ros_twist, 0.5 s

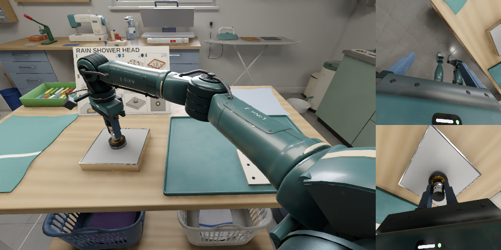R 607 -109 87, 0 0 -100, 97 25 0, 28. L 480 244 254, 0 0 -100, 0 -100 0, 110. Base. Head -35 36. Camera 101 -50 440, 67 -46 -59, -57 -82 0

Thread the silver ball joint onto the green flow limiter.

right_twist: {linear: {x: 0.000, y: 0.000, z: -0.001}, angular: {x: -0.01, y: 0.01, z: -1.51}}
right_gripper: {position: 0.043}
left_twist: {linear: {x: 0.000, y: 0.000, z: 0.000}, angular: {x: 0.00, y: 0.00, z: 0.00}}
left_gripper: {position: 0.110}
cmd_vel: {linear: {x: 0.000, y: 0.000}, angular: {z: 0.000}}
head: {pan: 0.00, tilt: 0.00}
